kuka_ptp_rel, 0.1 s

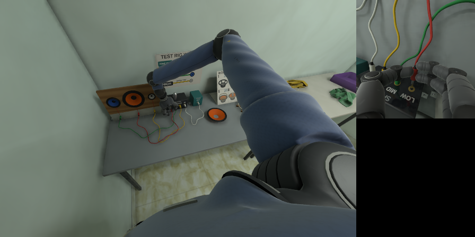R joints 96 29 -123 90 -75 -6 64, 818 -293 40, 5 -31 -95, 6 95 -31, 4, tips 0 -16 158, 15 10 158, -15 10 161. Torso joints 755. Base. Head -25 48. Camera 130 -39 769, 61 -28 -74, -42 -91 0

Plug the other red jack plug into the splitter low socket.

PTP_REL {A1 0.08, A2 -0.20, A3 -0.28, A4 -0.35, A5 0.26, A6 0.23, A7 -0.17}
GRIP(0.0)
